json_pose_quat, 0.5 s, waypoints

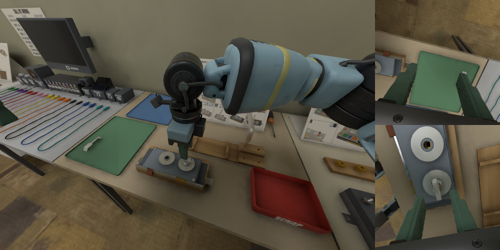R 453 -14 129, 0 0 -100, 93 -36 0, 35. L 402 298 305, 1 0 -100, 34 94 0, 56. Base. Camera 224 -5 418, 76 -4 -65, -5 -100 0
{"right": {"position": [0.453, -0.014, 0.129], "rotation": [0.002, 0.824, 0.567, -0.001], "gripper": 0.035}, "left": {"position": [0.402, 0.298, 0.305], "rotation": [0.005, 0.171, 0.985, -0.001], "gripper": 0.056}, "base": [0.000, 0.000, 0.000]}

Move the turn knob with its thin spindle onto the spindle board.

{"right": {"position": [0.453, -0.014, 0.091], "rotation": [-0.001, 0.824, 0.567, 0.001]}}
